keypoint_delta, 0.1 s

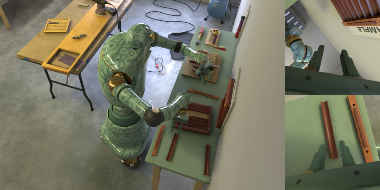R 202 1282 801, -18 85 -50, -94 0 34, 31. L 401 1105 1052, -1 -6 -100, 66 -75 4, 38. Camera 1361, 0 76 65, 100 0 0

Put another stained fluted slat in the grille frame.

R499510499500499499501500500 L500500500500500500500500500
